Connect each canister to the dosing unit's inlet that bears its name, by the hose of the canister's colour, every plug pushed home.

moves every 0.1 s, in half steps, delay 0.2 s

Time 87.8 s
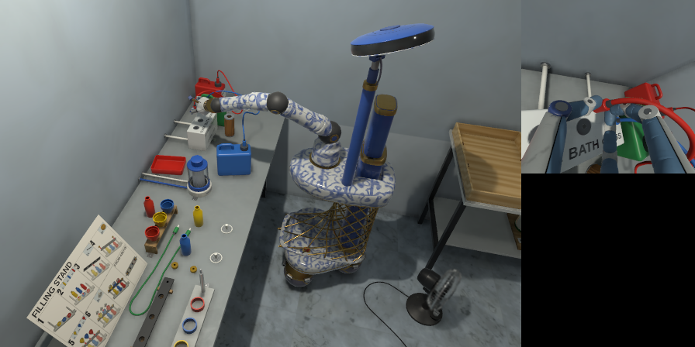C543 R424804704444549567567478571009t500482645i504509642m494507644e527746629

Rt500530482i478480478m528480472
hold
hold
hold
hold
hold
hold
hold
hold
hold
hold
hold
Rt500531481i477480476m529479470
Rt500530482i478480478m528480472
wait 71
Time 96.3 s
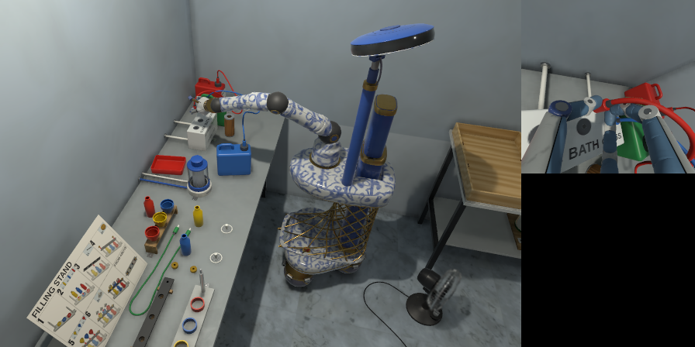C543 R424804704444549567567478571009t500482645i504509642m494507644e527746629

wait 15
Rt500531481i476479476m529479470
Rt500533478i475479473m531478467
Rt500536475i471477468m534476461
Rt500537473i470476465m535476458
Rt500533478i474478472m531478466
R503500501502498499500t500531480i476479475m530479469
R513506499t500530482i478480478m528480472
R523516497503496497500
R529524496502494495500e505506470
R527530497502494495500
R519532499503498497500
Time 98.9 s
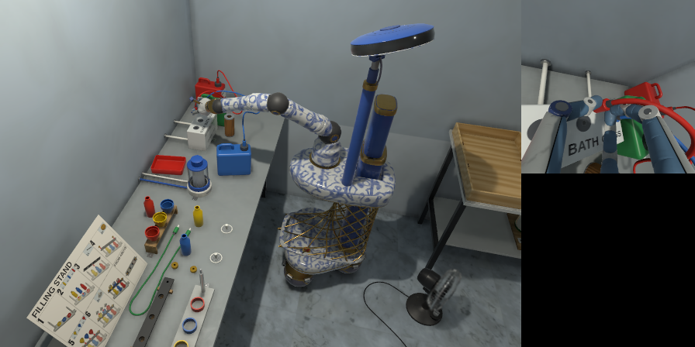C543 R427807704444549566564476573009t500482645i504509642m494507644e528746625

R511528500501500497500
R504524500t500532480i476479475m530479469
R502516499t500530482i477480478m528480472
R500514500
R500514500
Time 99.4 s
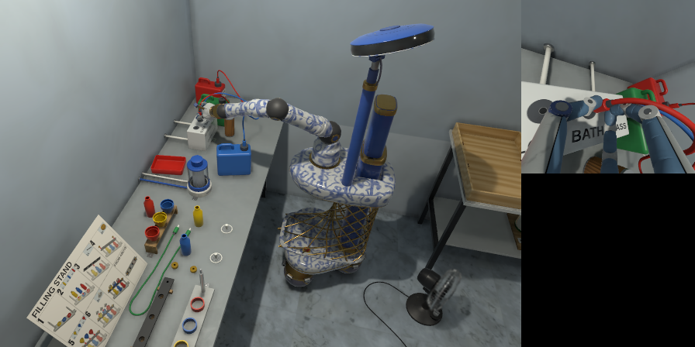C543 R430813704443550566563474574009t500482646i504509642m494508644e527749621

R500514500
R500514500i477480477
Rt500533478i474478472m531477466
Rt500536474i470476466m534476460
Rt500539470i468474460m536474453
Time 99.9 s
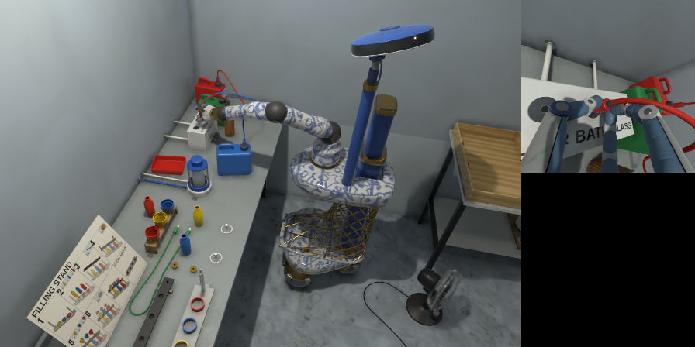C543 R430817703443550566563474574009t500482645i504509642m495508644e526752620

hold
hold
Rm536474454
hold
hold
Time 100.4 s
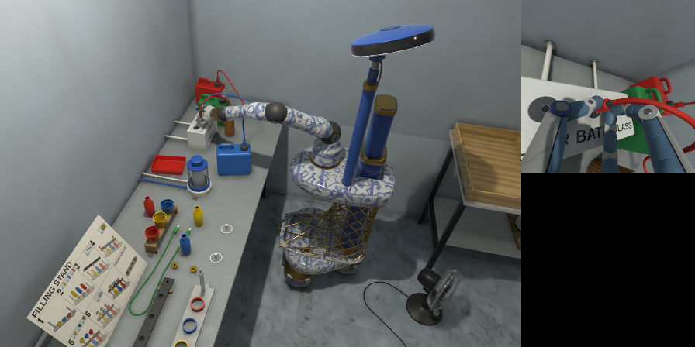C543 R430817703443550566563474574009t500483645i504510642m495508644e526752620

hold
R498518501
R498528501498500501500
R498534501496500502500
R498536501496500500500t500538471
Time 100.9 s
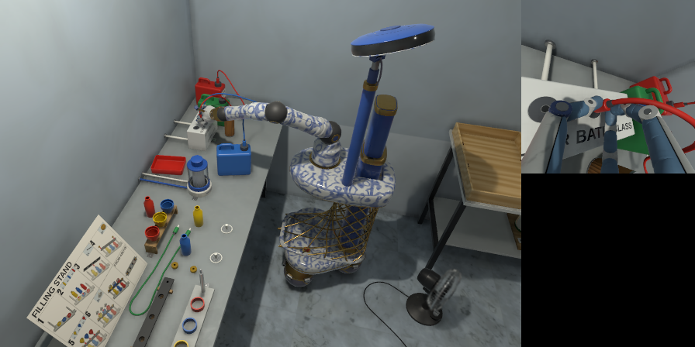C543 R430817703443550566563474574009t500483645i504510642m495508644e526753619

R499536503496500500500
R497528503t500537472
R499512503500500496500
R501502502503500492500
R501500502e501500497
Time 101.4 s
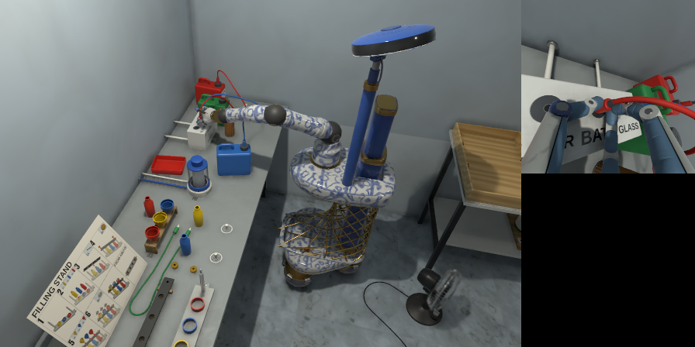C543 R430820703442549564563478574009t500484644i505511642m496509644e525755618

R501500502
hold
hold
Ri468474461m536475455
R501500502t500528482i476479475m528480471
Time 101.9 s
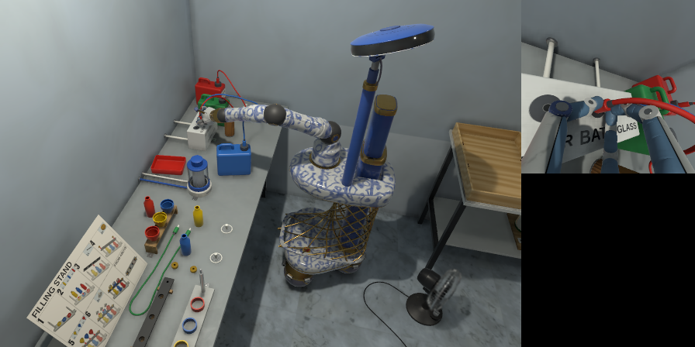C543 R430820703443550565563475574009t500484644i504510642m495509644e525755618

Rt500508496i497491496m505493493
R504496498t500492502i515502504m486505502
R516484487t500490502i518504505m484506503
R532468473502498499500t500490502i518506505m484505503
R544450455506492489500t500495501i515504503
R547444446511486476500t500499500
R538450447517476463500i502499500m499500500
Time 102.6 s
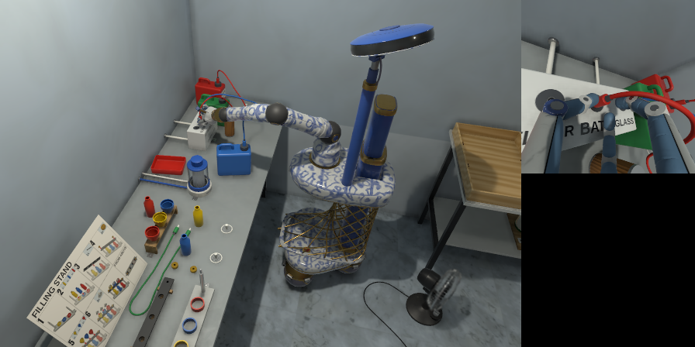C543 R433816701443550565562475574031t500474647i518513646m481513646e528751616

R528460453520468455500t500501500i498499500
R517466458522464449500t500501500
R513468458522462449500
R507470456521460452500
R505474456522458454500
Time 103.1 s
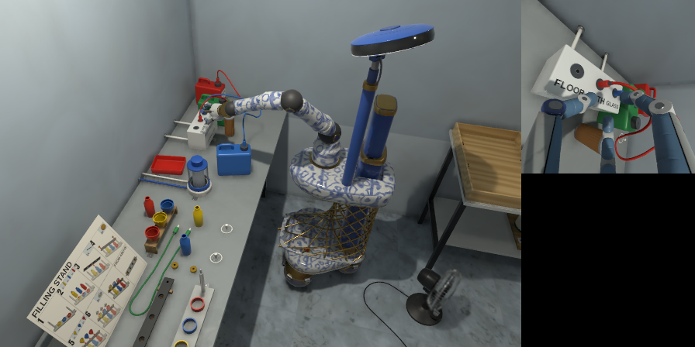C543 R442805688446558561532447579038t500473647i524514647m477513646e543734618

R504476457520456455500i499500500
R504478457518454455500
R503480460517452458500
R500482459518450460500
R499484457518448460500
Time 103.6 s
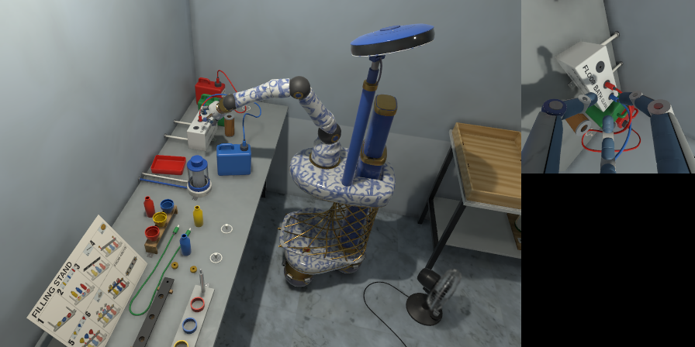C543 R444799676450569553477430568037t500474647i523513647m477513646e550725629

R499484457519448462500
R498486460518446464500
R498488460516446465500
R498490460516444467500
R497492458517442469500
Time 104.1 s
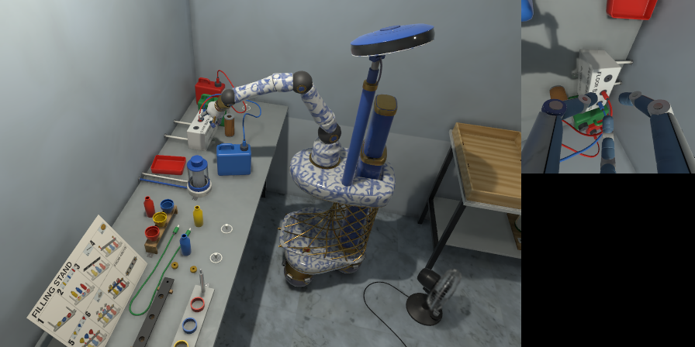C543 R444794664453578542426439529036t500474647i523513647m477513646e552723636

R495494458516442471500
R495496458516442471500
R495496458515440474500
R495498457516440476500
R495498457515438479500
